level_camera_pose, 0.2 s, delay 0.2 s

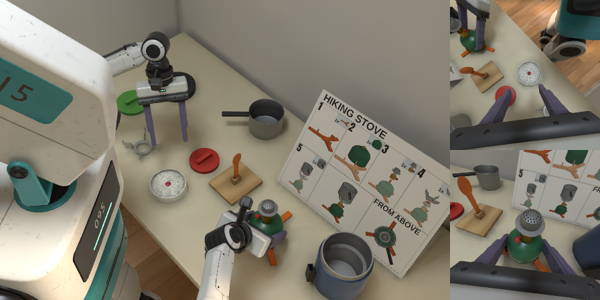R 105 1135 680, 43 69 57, 80 0 -60, 88. L -153 1036 895, 7 94 -34, -98 1 -18, 74. Base. Camera 1976, 0 77 64, 100 0 0
R526784420543569557580500440088 L462759474507594466402501482074 B500500500

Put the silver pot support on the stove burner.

R526784420543570557580500440076 L448764484518591464411500455074
